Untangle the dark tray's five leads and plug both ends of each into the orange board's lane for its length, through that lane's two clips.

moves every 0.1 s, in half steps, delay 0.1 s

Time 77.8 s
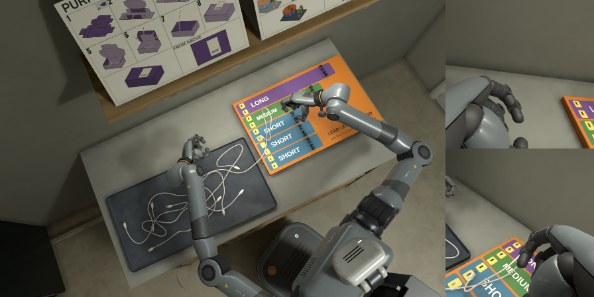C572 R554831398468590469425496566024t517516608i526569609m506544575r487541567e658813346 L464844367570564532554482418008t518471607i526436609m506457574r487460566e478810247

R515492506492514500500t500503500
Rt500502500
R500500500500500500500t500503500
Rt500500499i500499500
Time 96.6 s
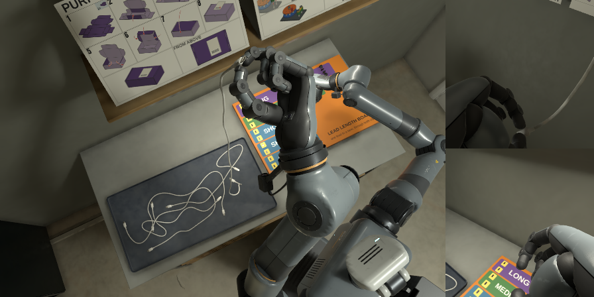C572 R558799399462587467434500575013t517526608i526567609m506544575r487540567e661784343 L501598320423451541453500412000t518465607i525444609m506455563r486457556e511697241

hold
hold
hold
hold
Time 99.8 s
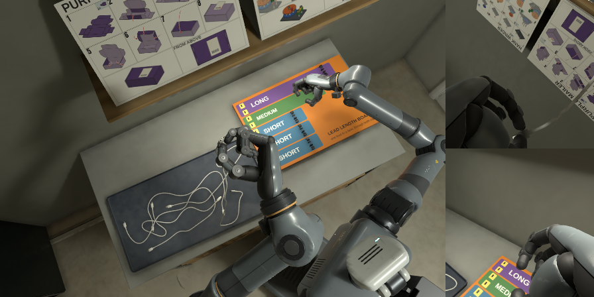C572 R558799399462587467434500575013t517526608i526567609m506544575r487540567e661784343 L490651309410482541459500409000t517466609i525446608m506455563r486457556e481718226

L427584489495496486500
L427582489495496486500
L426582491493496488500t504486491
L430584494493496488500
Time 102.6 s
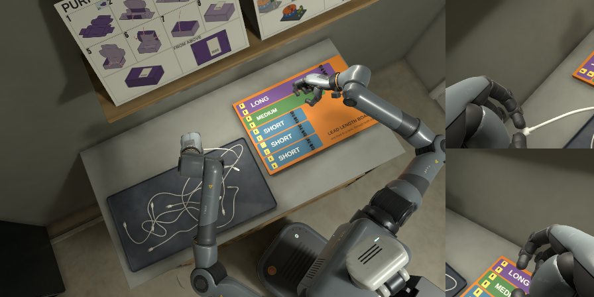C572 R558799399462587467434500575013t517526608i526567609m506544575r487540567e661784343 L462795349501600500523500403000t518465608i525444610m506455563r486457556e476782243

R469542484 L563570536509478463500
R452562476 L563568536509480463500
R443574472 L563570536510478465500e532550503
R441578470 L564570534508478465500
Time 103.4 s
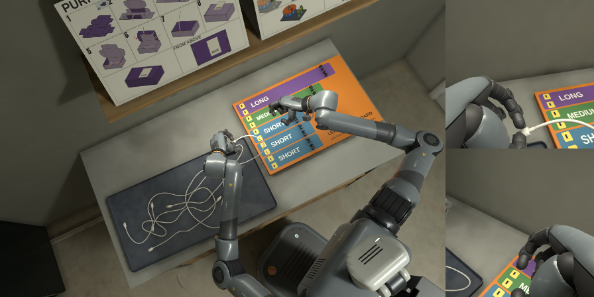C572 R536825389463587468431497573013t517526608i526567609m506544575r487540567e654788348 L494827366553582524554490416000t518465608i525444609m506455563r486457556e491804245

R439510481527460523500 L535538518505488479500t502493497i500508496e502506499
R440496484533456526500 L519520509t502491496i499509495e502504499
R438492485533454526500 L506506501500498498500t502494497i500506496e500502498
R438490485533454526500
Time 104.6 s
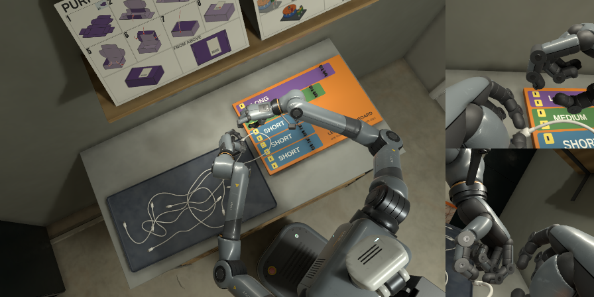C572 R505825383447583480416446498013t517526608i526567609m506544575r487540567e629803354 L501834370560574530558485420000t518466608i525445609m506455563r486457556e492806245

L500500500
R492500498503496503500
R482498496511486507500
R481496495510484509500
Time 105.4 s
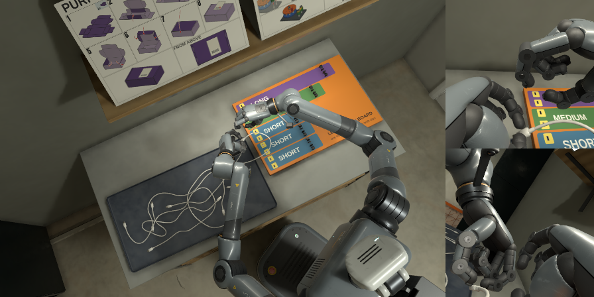C572 R502824382445581480419443488013t517526608i526567609m506544575r487540567e624805354 L501834370560574530558485420000t518466608i525445609m506455563r486457556e492806245

hold
R500498498507492506500
R501496494514484511500
R500494490519480517500
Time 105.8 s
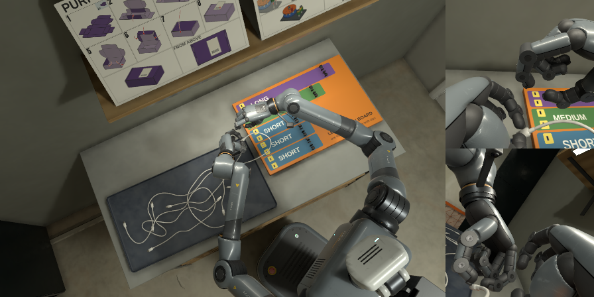C572 R502824381444580480421441483013t517526608i526567609m506544575r487540567e624806354 L501834370560574530558485420000t518466608i525445609m506455563r486457556e492806245

R501496488522476520500
R501502486521476517500t500503499i500497499m500500499r500500499
R500508482515482514500t500501500i500499500m500500501r500499500
R502520474509490506500t500503499i500498499m500500499r500500499
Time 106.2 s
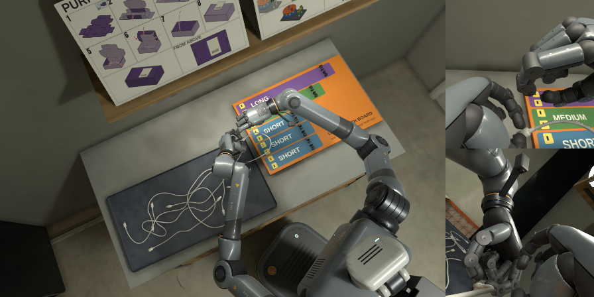C572 R502823379437575482434436461011t517527607i526566608m506544574r487540566e621809352 L501834370560574530558485420000t518466608i525445609m506455563r486457556e492806245

R505530470t500500501i500501501m500500501r500500501
R509528471
R512520474
R510510486t500499500
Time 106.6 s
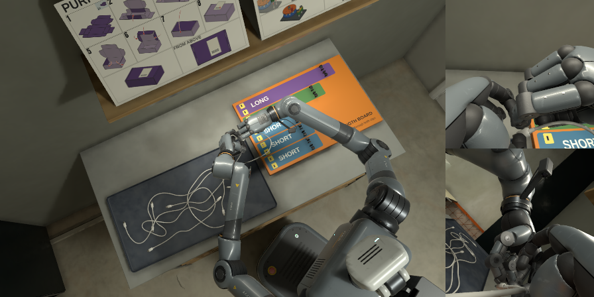C572 R503829373436575483436436458011t517528608i526566609m506544575r487540567e622813349 L501834369560574530558485420000t517466608i525445609m506455563r486457556e492806245

R503504495
Lt502491496i499507497
Lt503490495i500508496
Lt503489495i499509495
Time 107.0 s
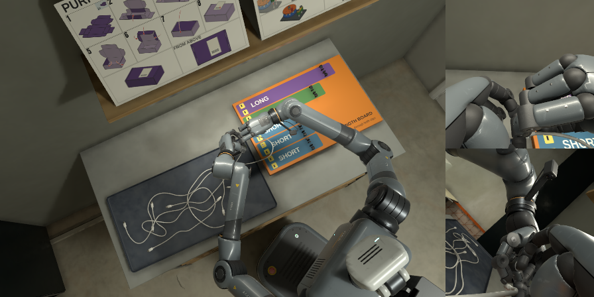C572 R504830372436575483436436458012t516527608i526566609m506544575r487540567e624813348 L501834369560574530558485420000t517466608i525445609m506455563r486457556e492806245

Lt503487494i499510494
Lt503486493i499511493
Rt502500500
Rt502500499
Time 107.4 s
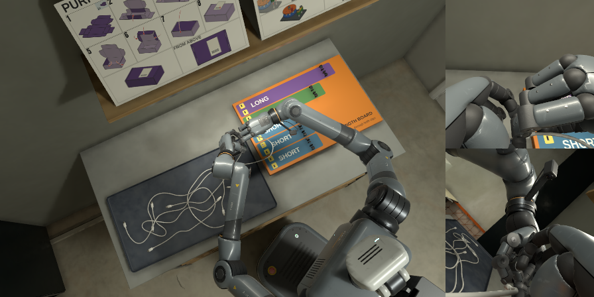C572 R504830372436575482436436458012t517527608i526566609m506544575r487540567e624813348 L501834369560574530558485420000t517466608i525445609m506455563r486457556e492806245

hold
Rt501501500i500498500
R495506497t500501500i500499499
R489514495t501505499i500495498m500500498r500500498
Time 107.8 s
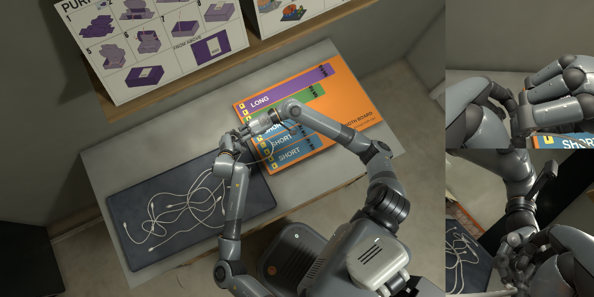C572 R504830372436575483436436458012t517526607i526565609m506544575r487540567e624813348 L501834369560574530558485420000t516466608i525445609m506455563r486457556e492806245

R489512495t500503500i500497500m500500499r500500499
Rt501504500i500496500
Rt501498501i500496501m500500501r500500501
Ri500496500
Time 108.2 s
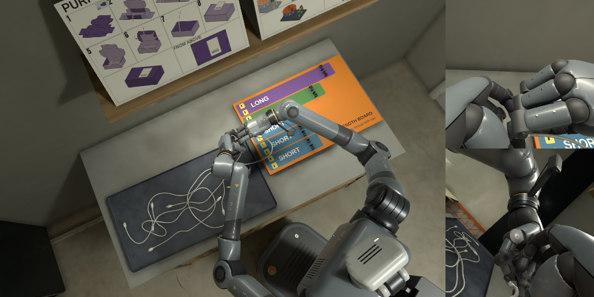C572 R502832371436575483436436458008t517528607i525562609m506544574r487540566e622814348 L500834369560574530558485420000t515466608i525445609m506455563r486457556e492806245

Ri500495500
Ri500495500
Ri499495500
Ri499495500 Lt506487493
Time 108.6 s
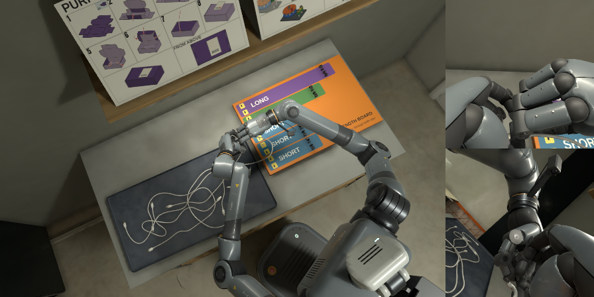C572 R502832371436575483436436458007t517526608i525556609m506544575r487540567e622814348 L500834369560574530558485420000t515466608i525445609m506455563r486457556e492806245

Ri499495500
Ri499495500
Ri499495499
Rt501502499i500499499
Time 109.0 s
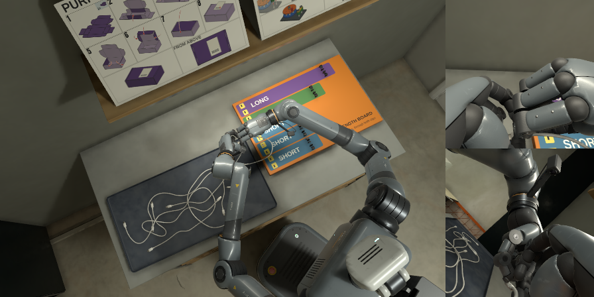C572 R502832371436575483436436458004t517526608i524551609m506544575r487540567e622814348 L501834369560574530558485420000t516466608i525445609m506455563r486457556e492806245

Rt501509497i499494496m500500498r500500498
Rt501503500i500498499m500499500r500500499
R499502496t501504501i500498500m500500501r500500501
Rt502506499i500496498m500500499r500500499
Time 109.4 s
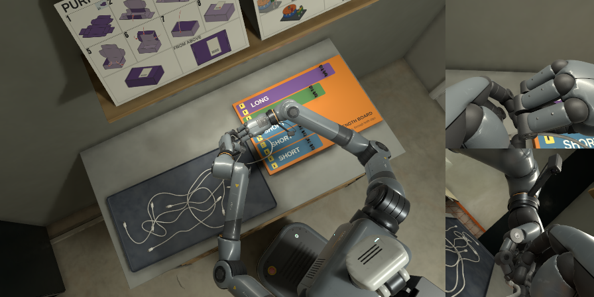C572 R502832371436575483436436458000t517530606i524546606m506544574r487540566e622814348 L500834369560574530558485420000t516466608i525445609m506455563r486457556e492806245

Rt502513496i499491494m500500497r500500497
Rt503518492i499487490r500500497
Rm500500497r500500497
Rt503515493m500500497r500500497 Lt501491497i499507497
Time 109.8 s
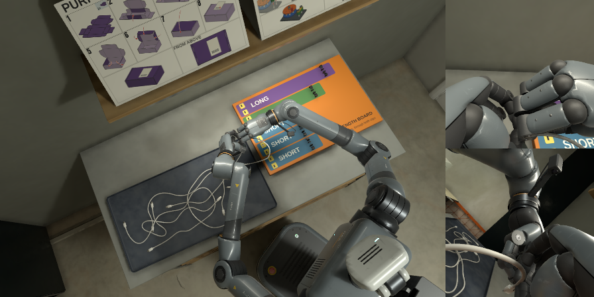C572 R502832371436575482436436458000t516537605i524544606m506543572r487540564e622814348 L501834369560574530558485420000t518460605i524450606m506455563r486457556e492806245

Rt504512495m500500497 Lt501492497
Rm500500497r500500497 Lt501492497i499507496
Rm500500497r500500497 Lt502491496i500508495
Ri499492492m500500497
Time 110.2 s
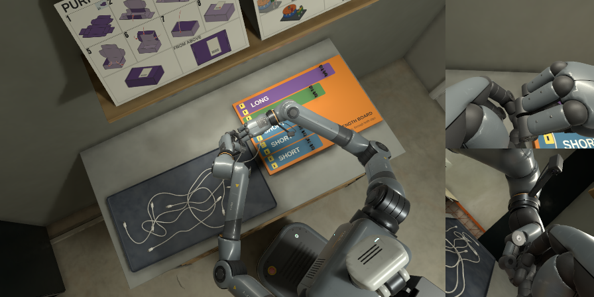C572 R502832371436575482436436458000t514539604i524543606m506544568r487540560e622814348 L501834369560574530558485420000t517460606i524450607m506455563r486457556e492806245

Ri500493493m500500497r500501498
Rm500500497 Lt502495498i500505497m500499498r500499498
Rt505510496r500501498 Lt501500500i500501500
Rt504504498i500498497m500500497r500501498 Lt500502501i500499501m500501500r500499500
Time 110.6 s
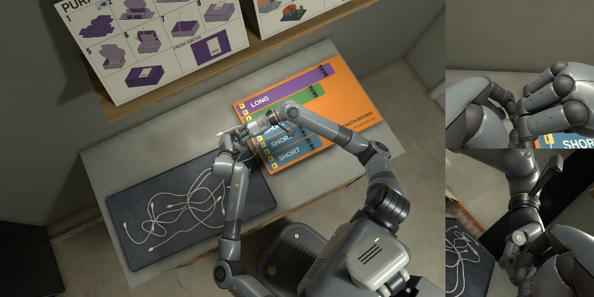C572 R502832371436575483436436458000t514539604i524544606m506544565r487541558e622814348 L500834369560574530558485420000t517459606i524450607m506454563r486457555e492806245

Rt503499501i500502500r500501498 Lm500501503r500501503
Rt503494502i501506502m500501498r500501498 Lm500501505r500502504
Rt502495502m500501501r500501500 Lr500502504
Rm500501503r500500503 Lt501498499i500501499m500501504r500501503
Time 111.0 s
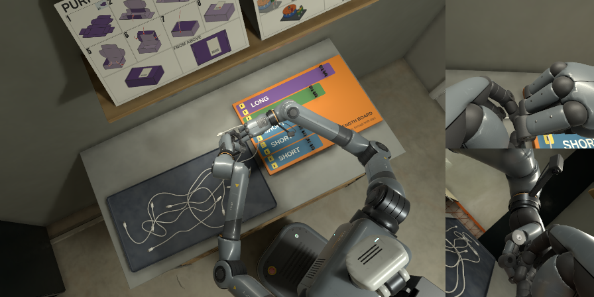C572 R502832371436575483436436458000t515537605i524547606m506544562r486542556e622814348 L501834369560574530558485420000t516461607i524449608m506455565r487458558e492806245

Rt501501500i500501501m500500505r500499504 Lt502494497i500505496m500501502
Rt502508497i500495497r500499504 Lt502490495i499509494m500500499r500500499
R502500500t502512495i499492495r500499502 L498500500t502491495r500499498
R519500509t501506497i500498498m500500502r500499502 L483490492t502496498i500503498m500500499r500500499
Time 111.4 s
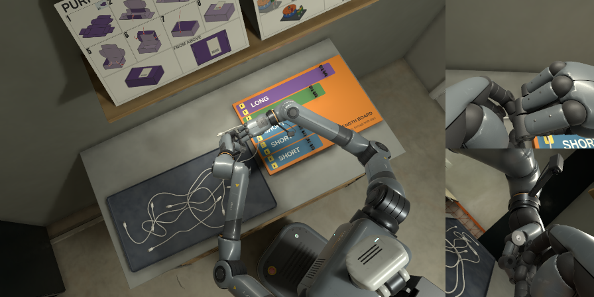C572 R502832371436575482436436458000t517536606i524547606m506544567r487542559e622814348 L501834370560574530558485420000t516459605i524451607m506456567r487459560e492806245

R537498519t501496501i501510502m500499505r500499504 L463480481t502506501i501492501m500500505r500501504
R542488520495506497500t500487502i502520503m500499507r500500506 L450476476498498501500t501513502i501484502m500501508r500501505
R538480513488514489500t500486503i502519503m500500506r500500506 L442476476494498507500t500513502i501485502m500500507r500501506
R526466504480524481500t500490501e550462514 L429476477490494518500m500500504r500500505
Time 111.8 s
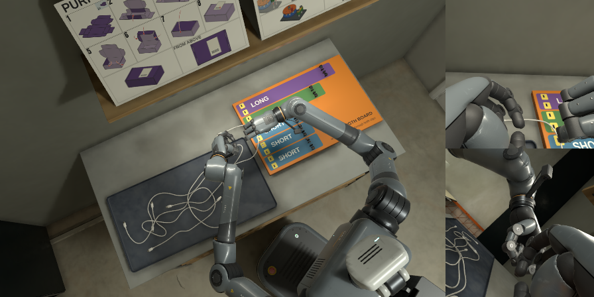C572 R509831374437576483433436462004t517531606i525560609m506543573r487541564e627813347 L492830366559575530559485421001t517467607i525440608m506457572r487459563e489805242

R517452498472532473500t500497501r500499501e552442523 L417482476481490528500
R512446495468536470500i500501500 L409482476478488534500t500501500
R508446492466538469500 L407482478477488536500t501500500
R508446492466538469500 L407484478475488537500i500501500
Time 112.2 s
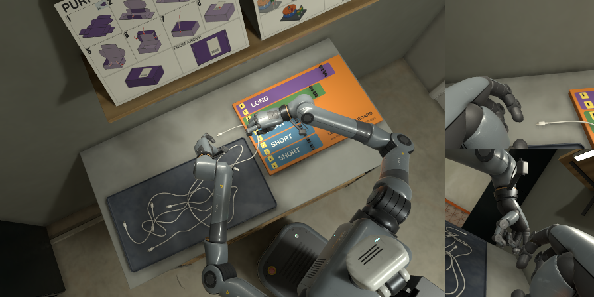C572 R513822374447583480418445488015t517525608i526568609m506544575r487540567e638802351 L476827361543587523566487426011t516473607i526434609m506456575r487459567e483797242

R510446494467538467500t501501500i500499500 L407484478475488537500t501499500
R510446494466540469500 L408484480477488536500
R508446494468540470500 L414486482478490534500
R507446496468538470500 L432488484481492526500
